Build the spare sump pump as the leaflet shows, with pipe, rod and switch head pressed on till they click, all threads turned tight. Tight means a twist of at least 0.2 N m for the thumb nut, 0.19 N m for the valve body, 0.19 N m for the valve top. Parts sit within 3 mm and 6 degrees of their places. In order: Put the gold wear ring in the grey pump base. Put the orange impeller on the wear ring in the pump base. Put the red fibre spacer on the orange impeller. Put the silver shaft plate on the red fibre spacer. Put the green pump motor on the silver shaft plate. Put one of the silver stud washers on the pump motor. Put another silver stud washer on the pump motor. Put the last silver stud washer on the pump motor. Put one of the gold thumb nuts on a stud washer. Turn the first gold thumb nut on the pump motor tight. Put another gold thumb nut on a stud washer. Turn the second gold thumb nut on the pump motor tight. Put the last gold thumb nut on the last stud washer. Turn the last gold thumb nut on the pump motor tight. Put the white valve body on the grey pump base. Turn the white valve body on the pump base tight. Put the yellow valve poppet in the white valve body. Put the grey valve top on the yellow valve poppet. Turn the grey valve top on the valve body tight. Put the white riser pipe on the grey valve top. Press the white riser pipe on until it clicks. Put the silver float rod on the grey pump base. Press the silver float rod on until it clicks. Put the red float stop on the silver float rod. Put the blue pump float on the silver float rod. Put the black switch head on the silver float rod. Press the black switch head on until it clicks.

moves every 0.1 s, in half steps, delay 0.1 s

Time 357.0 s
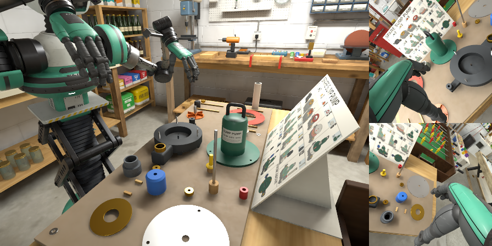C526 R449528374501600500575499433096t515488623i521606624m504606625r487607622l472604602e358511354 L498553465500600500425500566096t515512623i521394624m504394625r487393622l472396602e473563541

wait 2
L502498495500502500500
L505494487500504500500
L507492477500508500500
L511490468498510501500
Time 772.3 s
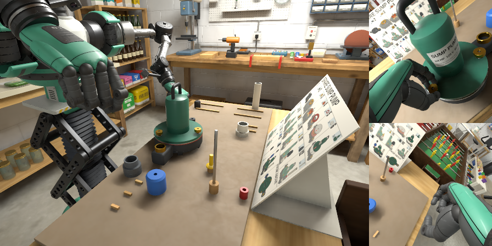C526 R467533329501600501594499465014t518526607i517568608m507543574r490541566l478539560e363513339 L494587446498598483420509560015t520470624i525439626m505441625r490459557l478459552e476514550

Lt500501500i500499500m500498500
Lt499501500i500498500m500498500
Lt500502500i500497500m500497500
Lt498503500i500495500m501494500r500501502l501501502
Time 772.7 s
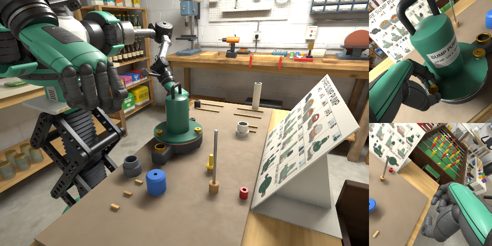C526 R466534328501600501594499465014t518526607i517568608m507543574r490541566l478539560e363513339 L494587446498598482421509560020t520473624i525437626m505438625r491459557l478459552e476514550

Lt497503500i499496500m501493500r499499505l500502504
Lt496501500m501494500r499500505l500500503
Lt497499500i499499500m500498500r500501504l500500503
L500500502500486500500m500501500r500501503
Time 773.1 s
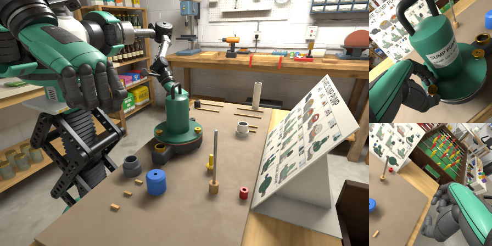C526 R466534328501600501594499465014t518526607i517568608m507543574r490541566l478539560e363513339 L494587445498598482420509560027t516475624i524433626m506431625r490460562l478459556e476514550

L500502502500460500500l500500502
L500502502502442500500r500500502e522514456
L498500500502436500500r500500502l500500501
L498498498500448500500t500495500i500506500m500504501r500499502l501501502
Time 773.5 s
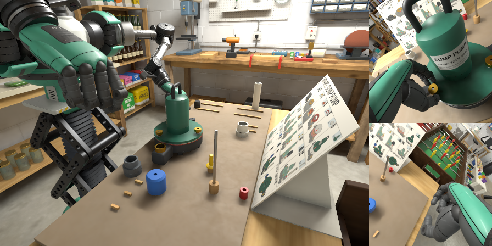C526 R466533328501600500594499465014t518526607i517568608m507543574r490541566l478539560e363513339 L494587446504598483404509527026t515474624i524433626m506433625r490460565l478460558e480517542

L500498500500474498500
Lt499500500i500506500m500505500e504496489
L500500502i500507500m500506500
Li499502500m500506500
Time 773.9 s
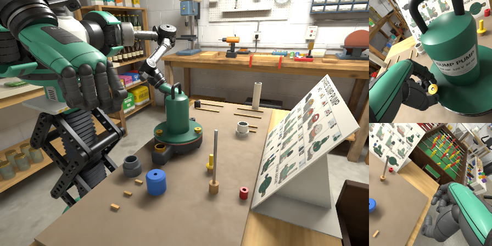C526 R466534328501600501594499465014t518526607i517568608m507543574r490541566l478539560e363514339 L494587446507598483402510516020t515474625i524439626m506438626r490460566l479461560e482518539

Lm500503499
Lt501485496i498508497m500505497r500500499l500500499
Lt503473491i498514495m500509494r500500497l500500497
Lt503473491m500510495
Lt502475492m499511495r500500497
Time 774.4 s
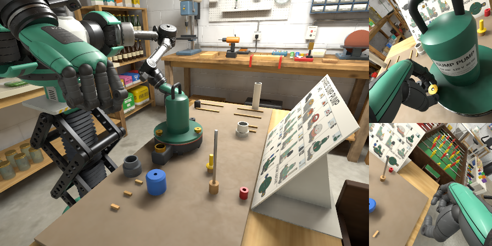C526 R466534328501600501594499465014t518526607i517568608m507543574r490541566l478539560e363513339 L494587446507598484402510516016t515471624i524440626m507440625r490460564l479460558e482518539

L500498500500510500500t502476492i497514495r500500497l501499498
L500500500500528502500l501499498
L502500500500538500500r500500497l501499498
L500500500500542500500m500509496r500500497l500500498
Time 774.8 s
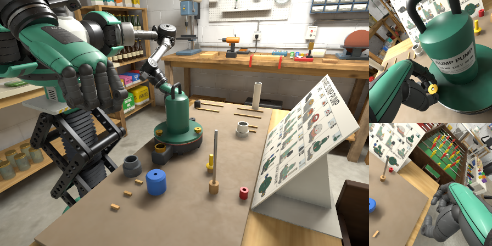C526 R467534328501600501594499465014t518526607i517568608m507543574r490541566l478539560e363513339 L494587446504599483405509529015t515471624i524440626m506441625r490460561l479460555e479517544

L500498498500544500500t502474491i497515494m500509496l500500498
L497498496498544500500t501471489i497518493m500510495r499499497l500500498e485484533
L497498496498534500500t500468487i497520492m500510495l500500498
Lt499467486m500511495l500499498
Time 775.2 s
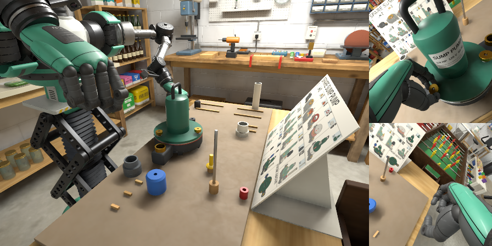C526 R467533329501600501594499465014t518526607i517568608m507543574r490541566l478539560e363513339 L494587446499599483418509556014t519470624i525439626m506443624r490459558l479459553e476514550

L497496496500506500500t498468486m500511494r500499499
Lr500499499l500499499
hold
hold
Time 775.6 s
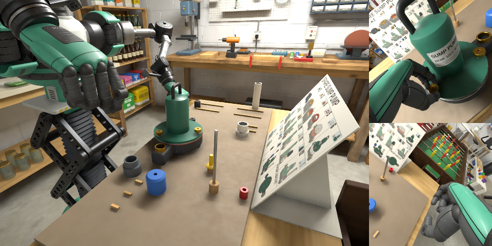C526 R467534329501600501594499465014t518526607i517568608m507543574r490541566l478539560e363513339 L494587446498599483421509560013t519469624i527441626m506442624r490458556l478458551e476514550

Lt498484495i496509497m500506498
Lt500501500i500501500m500501500
Li500499500m500499500
L497498496t500501500i501499500m500498500
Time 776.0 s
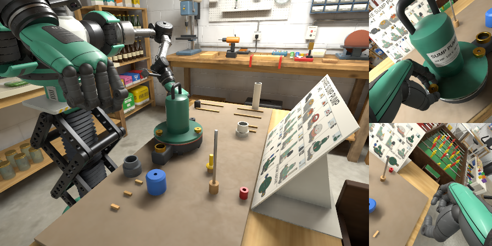C526 R467534329501600501594499465014t518526607i517568608m507543574r490541566l478539560e363513339 L494587446498599483421509560015t519471624i526440626m505442625r490458556l478458551e476514550

Lt500501500i500498500m500498500
Lt500502500i500497500m500498500
Lt498506499i499491499m501491500r500500503l500500502
Lt497505500i498492499m501490500r500501504l500501503
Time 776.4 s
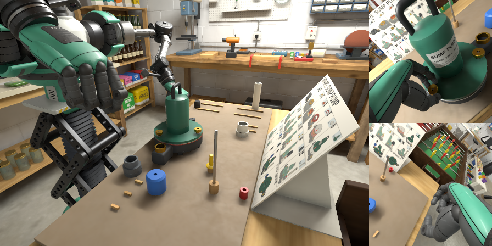C526 R466534328501600501594499465014t518526607i517568608m507543574r490541566l478539560e363513339 L494587446498599483421509561023t519474624i527436626m505437625r490458557l478458551e476514550

Lt497502500m501491500r500503505l501503504
Lt498499500i498499500m500497500r500501506l501502505
Lm500501500l500501502
Lr500499503l500500502
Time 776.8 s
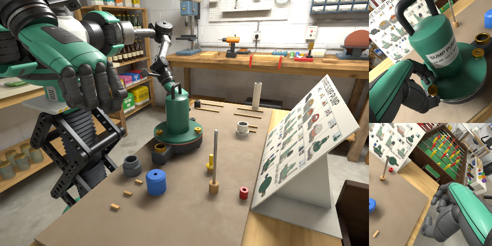C526 R466534328501600501594499465014t518526607i517568608m507543574r490541566l478539560e363513339 L494587445498599483421509561031t516476624i524431625m506429625r490460564l479461557e476514550

Lr500500502l500500502
hold
Lr500500501
Ll501500501
hold
L500502500
Ll500500501
hold
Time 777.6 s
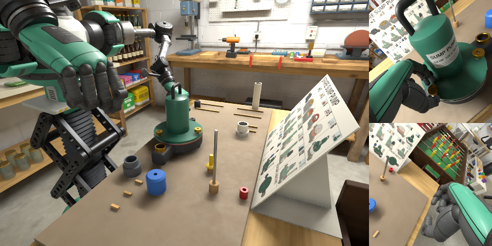C526 R466534328501600501594499465014t518526607i517568608m507543574r490541566l478539560e363513339 L494587446498599483421509560030t516476624i524431625m506431625r490460566l479461559e476514550

hold
L500500502500466500500
L499500504498432500500t500491498i499504499m500503499r500500499l500500499e521516454
L498498502498418500500t499499500i500502500m500501500r500500501l501500500
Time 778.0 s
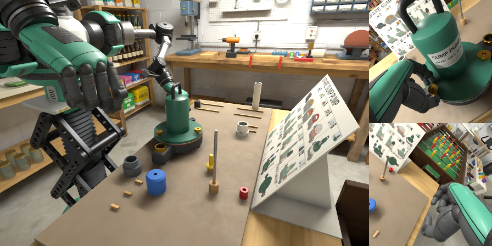C526 R466534329501600500594499465014t518526607i517568608m507543574r490541566l478539560e363513339 L494588446502598482408509539028t516474624i524432625m506431625r490460566l479461560e478516546

L498498500500422500500t500496500i500502500m500502500r500500499l500500499
L498498498502452498500t501487497i499506499m500505499r500500498l500500498
L498498498502482498500t503474491i498512496m500511496r500500497
L500498500500496500500t504471488i498513495m500513495r500500497l501500497
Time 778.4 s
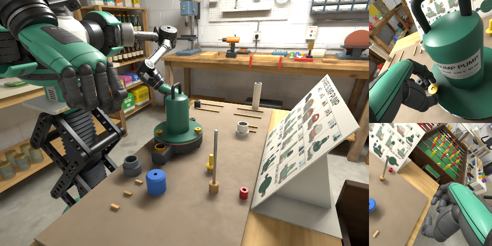C526 R466534328501600501594499465014t518526607i517568608m507543574r490541566l478539560e363513339 L494587446509598484400509504018t515470623i523437624m506437623r490460564l479461558e483519535

L504498501i499511496m499509496r500500497
L504498501t503472489i499514496m499511496r500500497l501499498
L504498501500504498500r500500497l500499498
L506498499500522500500r500500497l500500498
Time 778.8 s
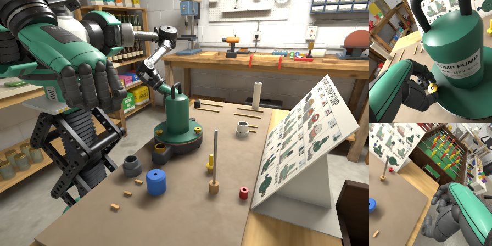C526 R466533328501600501594499465014t518526607i517568608m507543574r490541566l478539560e363513339 L494587446508598484401509504015t515469623i524438624m505439623r490460560l479460555e482519536

L506498499500542500500t503471488l500500498e486480545
L504498501500554500500r500499497l500499498
L504498499500556500500
L504498497498556498500t498471488m500508497l500499498
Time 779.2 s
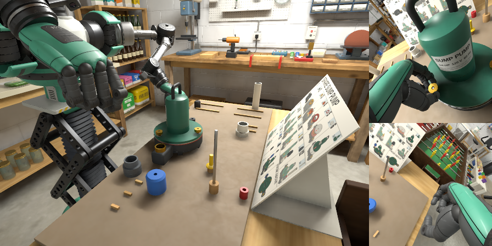C526 R466533329501600501594499465014t518526607i517568608m507543574r490541566l478539560e363513339 L494587446502599483408509538015t519469624i524437625m505440623r490459557l479459552e479516546

L501498496498552498500
L499498494498534500500i498515495m501506498r499499499l500499499
hold
hold
